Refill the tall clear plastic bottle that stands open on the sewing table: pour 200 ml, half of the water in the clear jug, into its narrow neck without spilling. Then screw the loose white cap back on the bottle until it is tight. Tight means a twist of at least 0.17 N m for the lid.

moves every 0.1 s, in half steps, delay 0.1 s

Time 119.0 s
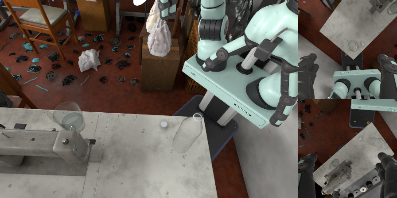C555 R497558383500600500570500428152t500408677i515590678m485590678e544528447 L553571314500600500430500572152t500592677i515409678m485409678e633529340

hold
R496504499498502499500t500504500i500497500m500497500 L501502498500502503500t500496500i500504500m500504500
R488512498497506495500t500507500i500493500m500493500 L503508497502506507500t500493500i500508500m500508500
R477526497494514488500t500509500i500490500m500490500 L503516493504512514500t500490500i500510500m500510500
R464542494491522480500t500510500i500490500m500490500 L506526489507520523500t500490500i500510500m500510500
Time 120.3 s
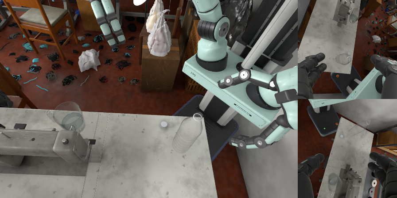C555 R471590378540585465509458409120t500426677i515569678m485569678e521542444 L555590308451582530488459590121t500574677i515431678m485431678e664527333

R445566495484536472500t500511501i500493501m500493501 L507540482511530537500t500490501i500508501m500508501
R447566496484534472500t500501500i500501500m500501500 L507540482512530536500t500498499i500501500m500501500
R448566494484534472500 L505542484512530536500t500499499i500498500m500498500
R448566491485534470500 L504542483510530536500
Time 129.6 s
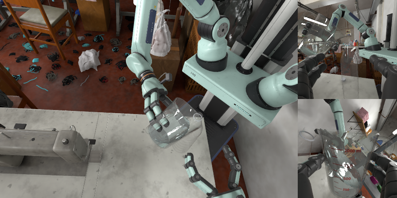C555 R523629320543511410436433461109t500430677i515562678m485561678e511552436 L557644298475495597597500525116t500570677i515432678m485432678e635600274

hold
R500496500
hold
hold
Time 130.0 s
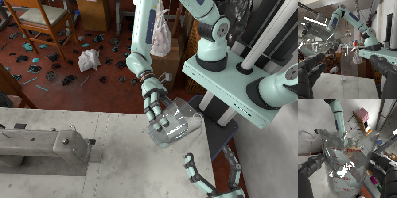C555 R523628320543511410436433461109t500430677i515562678m485561678e511552436 L557644298475495597597500525116t500570677i515432678m485432678e635600274

hold
hold
hold
hold
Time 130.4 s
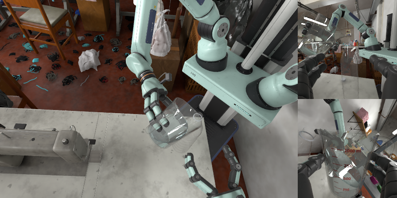C555 R523628320543511410436433461109t500430677i515562678m485561678e511552436 L557644298475495597597500525116t500570677i515432678m485432678e635600274

hold
R502498501499500502500
R502496501499500504500
R504494501497500507500
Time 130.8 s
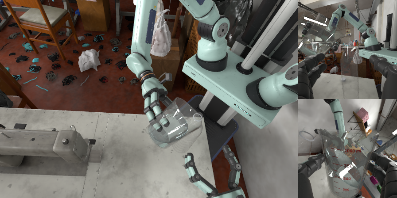C555 R523628320543511410437433462109t500430677i515562678m485561678e511552437 L557644298475495597597500525116t500570677i515432678m485432678e635600274

R504494501495500509500
R506494502495500509500
R504494501496500512500
R504494501496500512500
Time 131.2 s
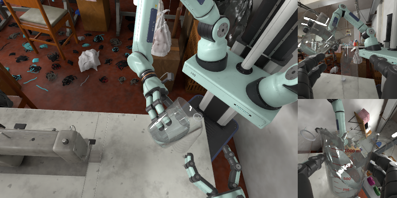C555 R524628320542511410442427464109t500430677i515562678m485560678e512551437 L557644298475495597597500525116t500570677i515432678m485432678e635600274

R504494501496498512500
R503494503494498513500
R502490501494500513500
R502488501494500511500
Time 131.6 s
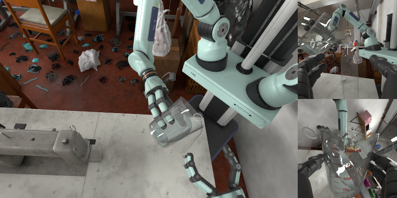C555 R525627321541512410449421466109t500430677i515562678m485560678e512550438 L557644298475495597597500525116t500570677i515432678m485432678e635600274

R502488501494500511500
R502492501495500509500
R502492501497500507500
R502492501497500507500
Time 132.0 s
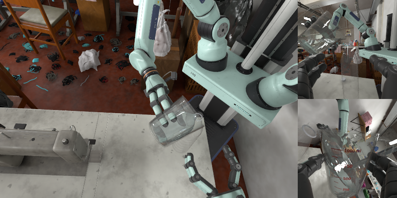C555 R525625321541512409454417469109t500430677i515562678m485560678e513549439 L557644298475495597597500525116t500570677i515432678m485432678e635600274

R502494501
R502496501497500503500
hold
R502498501499500502500
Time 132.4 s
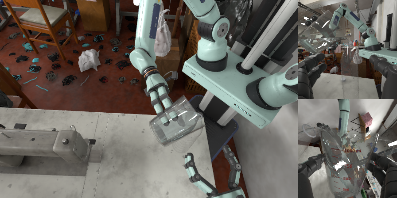C555 R525624321540511409457415470109t500430677i515562678m485560678e513549439 L557644298475495597597500525116t500570677i515432678m485432678e635600274

hold
hold
R500496500499500502500
hold
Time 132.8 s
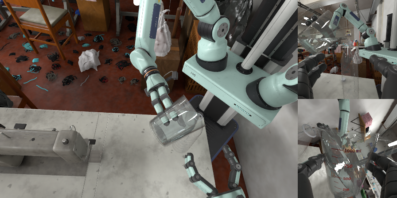C555 R525624321540511409457415470109t500430677i515562678m485560678e514549439 L557644298475495597597500525116t500570677i515432678m485432678e635600274

hold
R502496501499500502500
hold
R502496501499500502500
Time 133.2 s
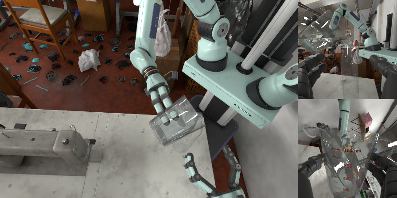C555 R525624321540511409457414471109t500430677i515562678m485560678e514548439 L557644298475495597597500525116t500570677i515432678m485432678e635600274

hold
R499498502499500502500
hold
R500498500500500503500
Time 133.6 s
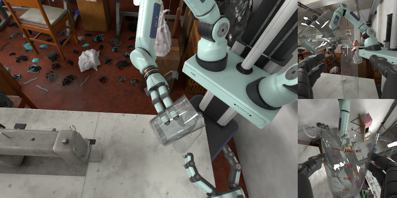C555 R525624321540511409458414471109t500430677i515562678m485560678e514548440 L557644298475495597597500525116t500570677i515432678m485432678e635600274

R502496501
R502496501499500502500
hold
R500498500499500502500
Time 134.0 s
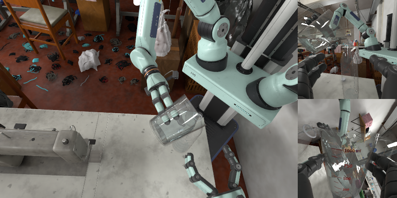C555 R525624321540511409459414471109t500430677i515562678m485560678e514548440 L557644298475495597597500525116t500570677i515432678m485432678e635600274

hold
hold
R502496501499500502500
hold
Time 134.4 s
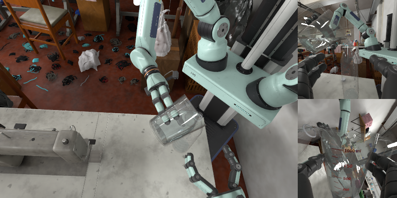C555 R525623321540511409459413471109t500430677i515562678m485560678e514548440 L557644298475495597597500525116t500570677i515432678m485432678e635600274

R502496501499500502500
hold
R500498500499500502500
hold
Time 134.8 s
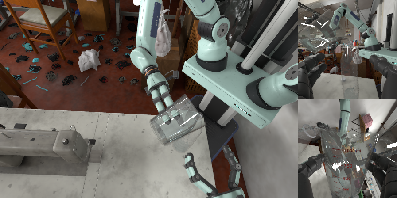C555 R526623321540511409460413472109t500430677i515562678m485560678e514548440 L557644298475495597597500525116t500570677i515432678m485432678e635600274

hold
R499496502499500502500
hold
R502496501
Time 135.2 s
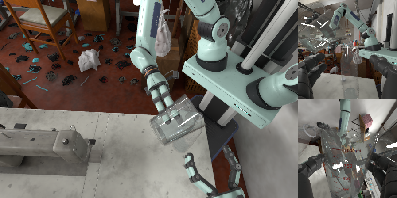C555 R525623321540511409461412472109t500430677i515562678m485560678e514548440 L557644298475495597597500525116t500570677i515432678m485432678e635600274

hold
hold
hold
hold
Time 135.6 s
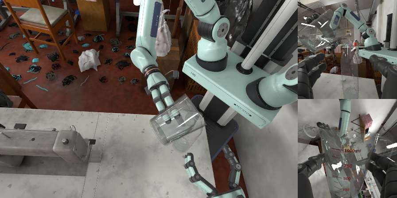C555 R526623321540511409461412472109t500430677i515562678m485560678e514548440 L557644298475495597597500525116t500570677i515432678m485432678e635600274

hold
hold
R500498500499500502500
hold
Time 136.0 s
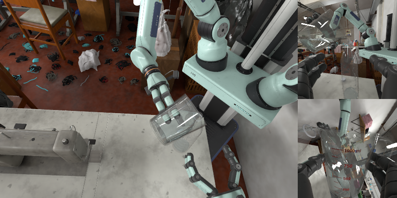C555 R526623321540511409461412472109t500430677i515562678m485560678e514548440 L557644298475495597597500525116t500570677i515432678m485432678e635600274

hold
R500496500
R502496501500500503500
hold
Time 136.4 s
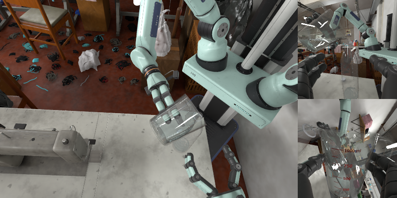C555 R526623321540511409462412472109t500430677i515562678m485560678e515548440 L557644298475495597597500525116t500570677i515432678m485432678e635600274

R502498501499500502500
R499496502
hold
R500496500499500502500m500483499
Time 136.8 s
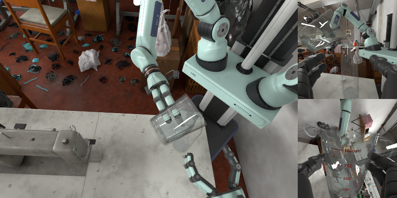C555 R525622321540511409462411473109t500430677i515562678m485560678e515547441 L557644298475495597597500525116t500570677i515432678m485432678e635600274

hold
hold
R502498501499500502500
hold
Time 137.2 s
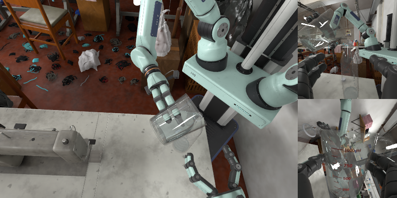C555 R526622321540511409463411473109t500430677i515562678m485560678e515547440 L557644298475495597597500525116t500570677i515432678m485432678e635600274

hold
R500496500
R500496500499500502500
hold
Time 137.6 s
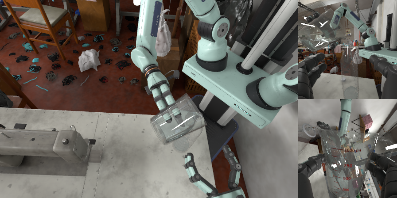C555 R526622321539511409464411474109t500430677i515562678m485560678e515547441 L557644298475495597597500525116t500570677i515432678m485432678e635600274

hold
R500496503499500502500
hold
hold
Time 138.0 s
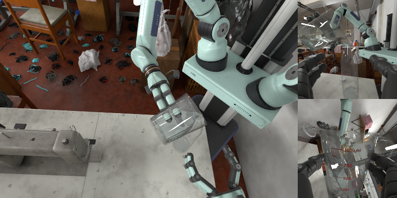C555 R526622321539511409464410474109t500430677i515562678m485560678e515547441 L557644298475495597597500525116t500570677i515432678m485432678e635600274

hold
R500498500500500503500
hold
R500496500
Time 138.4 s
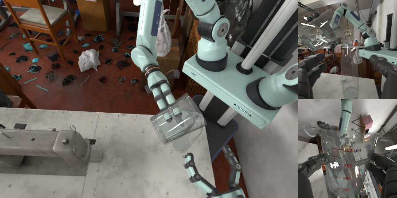C555 R526622321539511409465410474109t500430677i515562678m485560678e515547441 L557644298475495597597500525116t500570677i515432678m485432678e635600274

hold
R502496501499500502500
hold
hold
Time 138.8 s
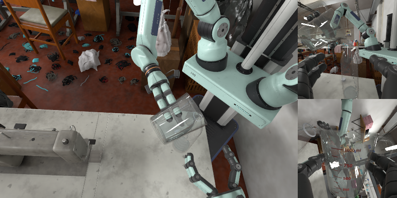C555 R526621321539511409466410474109t500430677i515562678m485560678e515547441 L557644298475495597597500525116t500570677i515432678m485432678e635600274

R500498500499500502500
hold
hold
hold
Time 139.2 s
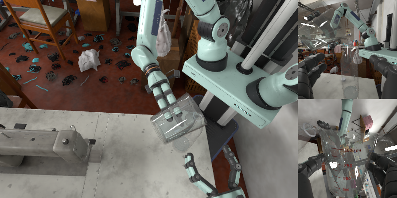C555 R526621321539511409466409475109t500430677i515562678m485560678e515547441 L557644298475495597597500525116t500570677i515432678m485432678e635600274

R502496501499500502500
hold
hold
R500498500
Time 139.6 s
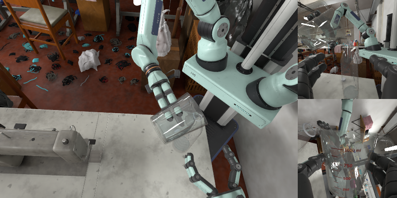C555 R526621321539511409467409475109t500430677i515562678m485560678e515547441 L557644298475495597597500525116t500570677i515432678m485432678e635600274

R500498500499500502500
hold
hold
R502496501499500502500
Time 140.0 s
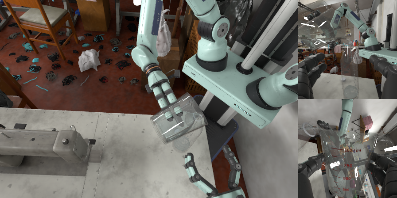C555 R526621321539511409468409476109t500430677i515562678m485560678e515547441 L557644298475495597597500525116t500570677i515432678m485432678e635600274

hold
hold
hold
R500498500499500502500
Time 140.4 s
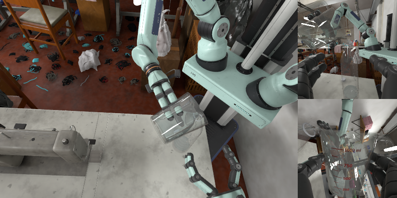C555 R526621321539511408468408476109t500430677i515562678m485560678e516546441 L557644298475495597597500525116t500570677i515432678m485432678e635600274

hold
hold
hold
hold
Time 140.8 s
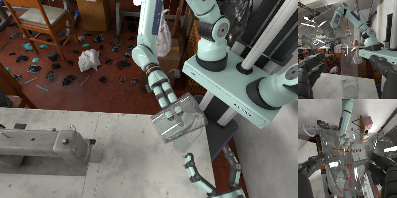C555 R526621321539510408469408476109t500430677i515562678m485560678e516546441 L557644298475495597597500525116t500570677i515432678m485432678e635600274

hold
hold
R500500500501500498500
R497502500503500493500
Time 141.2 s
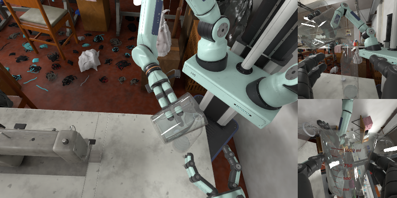C555 R526621321539511408468408476109t500430677i515562678m485560678e516546441 L557644298475495597597500525116t500570677i515432678m485432678e635600274

R496508499507500485500
R493514497510500478500
R489520494513500472500
R485524493515500468500
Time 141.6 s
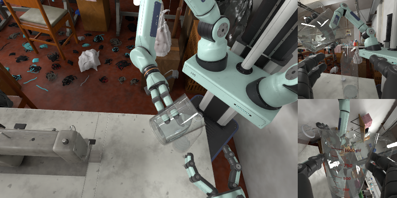C555 R524624321541511409455416469109t500430677i515562678m485560678e513549439 L557644298475495597597500525116t500570677i515432678m485432678e635600274

R475524490516502464500
R463524486517504463500
R448524481517504463500
R438524481517506463500
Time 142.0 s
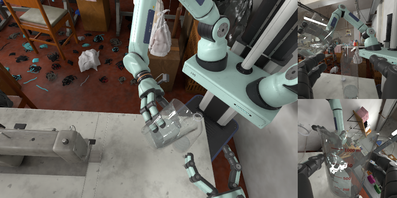C555 R517629318542512410434436461109t500430677i515562678m485560678e509554435 L557644298475495597597500525116t500570677i515432678m485432678e635600274

R434522493515508466500
R432522512512510469500
R430522539508512473500
R428522560506514479500
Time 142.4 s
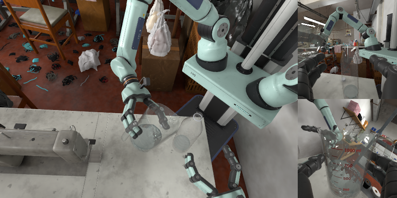C555 R502634320539511409418458460109t500430677i515562678m485561678e504560434 L557644298475495597597500525116t500570677i515432678m485432678e635600274

R430520575503514484500
R431518580503516487500
R431520583504516485500
R431520580503514484500
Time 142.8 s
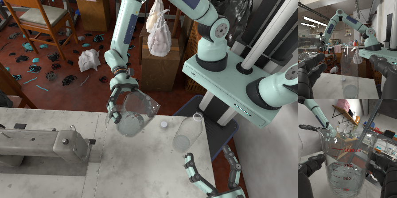C555 R487639336530510405410469469109t500430677i515562678m485561678e502561443 L557644298475495597597500525116t500570677i515432678m485432678e635600274

R426522574501514486500
R422524565503514487500
R418524555503516487500
R417526543502516488500
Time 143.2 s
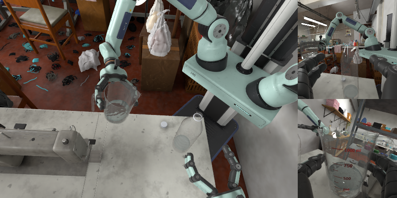C555 R470644350520509403405480478109t500430677i515562678m485561678e498566450 L557644298475495597597500525116t500570677i515432678m485432678e635600274

R412530532502514488500e476538498
R407532523500514490500
R403534509500516490500
R401536502500518490500
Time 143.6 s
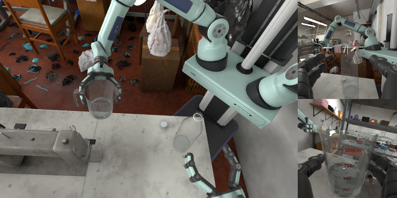C555 R450651355511509401402488488109t500430677i515562678m485561678e493576449 L557644298475495597597500525116t500570677i515432678m485432678e635600274

R397536497499516492500
R397536494499516492500
R397536494499518492500
R400538494499518492500
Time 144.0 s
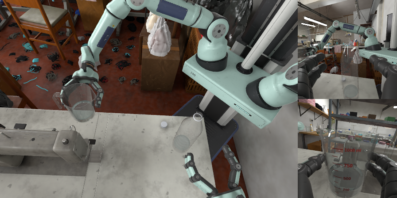C555 R428659354502508400400495498109t500430677i515562678m485561678e487591445 L557644298475495597597500525116t500570677i515432678m485432678e635600274

R414548495501516493500
R433562495499512494500
R458582497500510497500
R480596499
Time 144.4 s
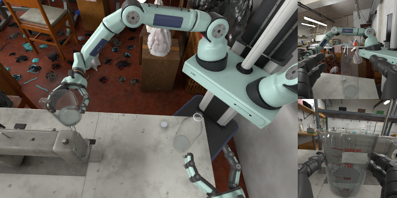C555 R413673353495509401400500505109t500430677i515562678m485561678e483610441 L557644298475495597597500525116t500570677i515432678m485432678e635600274

R494590498
R498576499
R501554498
R501536498
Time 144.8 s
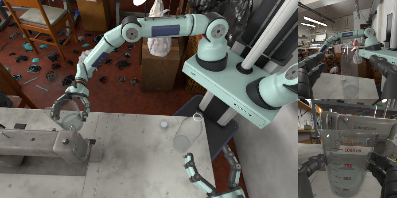C555 R413690353494509401400499506109t500430677i515562678m485561678e483626439 L557644298475495597597500525116t500570677i515432678m485432678e635600274

R500520500
R500512500
hold
hold
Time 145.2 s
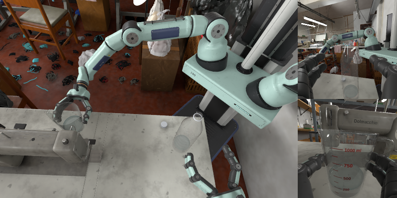C555 R412693353493508401400499507109t500430677i515562678m485561678e483629439 L557644298475495597597500525116t500570677i515432678m485432678e635600274

R500502500t500520501i500485500m500487500
Rt500507500i500495500m500496500
Rt500499500i500501500m500501500
hold
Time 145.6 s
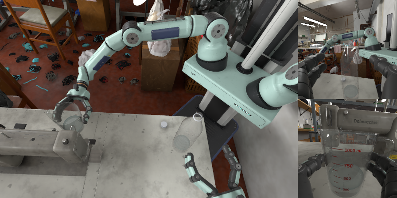C555 R412693353493508401400499507112t500428676i515564678m485562678e483629439 L557644298475495597597500525116t500570677i515432678m485432678e635600274

Rt500499500
Ri500501500m500501500
Rt500498500i500503500m500503500
Rt500496500i500506500m500508500
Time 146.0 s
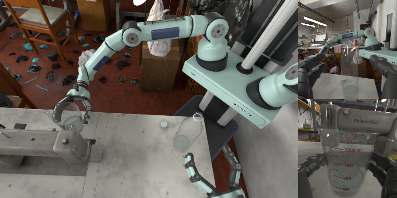C555 R412693353493509401400499507115t500427676i515565678m485564678e483629439 L557644298475495597597500525116t500570677i515432678m485432678e635600274

Rt500498500i500505500m500507500
Rt500502500i500502500m500504500
hold
Rt500503500
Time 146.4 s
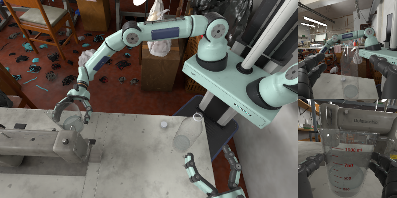C555 R412693353493509401400499507120t500427676i515570678m485570678e483629439 L557644298475495597597500525116t500570677i515432678m485432678e635600274

hold
hold
R500498503
R501496511t500501501
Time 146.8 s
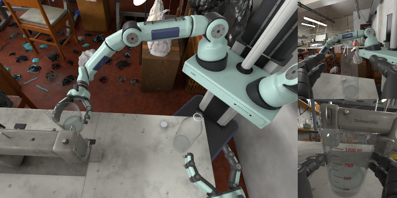C555 R413693353493509401400499507119t500428676i515569678m485570678e483629439 L557644298475495597597500525116t500570677i515432678m485432678e635600274

R502490522
R503480538e496470517
R504462549e494452523
R504430547
